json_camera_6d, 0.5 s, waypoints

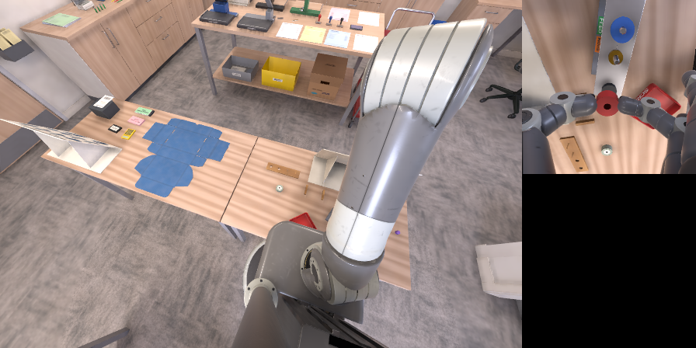R 386 144 773, -2 49 87, -53 73 -43, 22, tips 0 -26 157, 30 97 176, 0 20 160, -30 106 172. Base. Camera 1721, 0 -48 -88
{"arm": {"position": [0.386, 0.144, 0.773], "rotation": [0.849, 0.469, -0.245, -0.528, 0.733, -0.428], "gripper": 0.022, "thumb": [0.000, -0.026, 0.157], "index": [0.030, 0.097, 0.176], "middle": [0.000, 0.020, 0.160], "ring": [-0.030, 0.106, 0.172]}, "base": [0.000, 0.000, 0.000]}

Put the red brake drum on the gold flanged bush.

{"arm": {"position": [0.414, 0.180, 0.778], "rotation": [0.781, 0.548, -0.299, -0.624, 0.675, -0.395], "gripper": 0.007, "thumb": [0.000, -0.021, 0.155], "index": [0.030, 0.096, 0.176], "middle": [0.000, 0.012, 0.156], "ring": [-0.030, 0.108, 0.170]}, "base": [0.000, 0.000, 0.000]}
